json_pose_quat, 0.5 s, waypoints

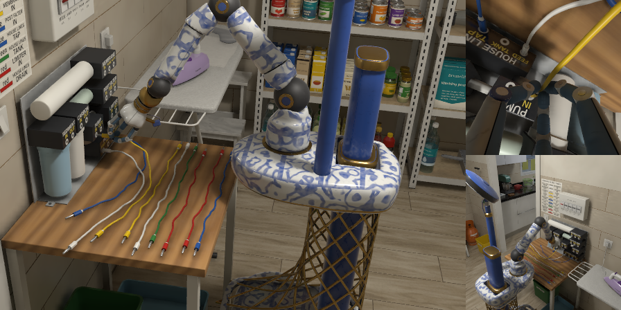R 633 17 131, 61 0 -79, -2 100 -1, 6, tips 0 -13 146, 9 6 145, -8 5 144. Base. Camera -39 1747 1075, 14 -87 -48, -98 -18 4
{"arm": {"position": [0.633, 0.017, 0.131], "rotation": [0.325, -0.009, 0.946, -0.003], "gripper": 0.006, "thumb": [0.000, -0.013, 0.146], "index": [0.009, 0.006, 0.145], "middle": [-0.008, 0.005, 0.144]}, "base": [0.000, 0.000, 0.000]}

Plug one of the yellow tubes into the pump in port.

{"arm": {"position": [0.639, 0.016, 0.132], "rotation": [0.325, -0.008, 0.946, -0.001], "gripper": 0.017, "thumb": [0.000, 0.011, 0.131], "index": [-0.017, -0.010, 0.124], "middle": [0.016, -0.009, 0.125]}}
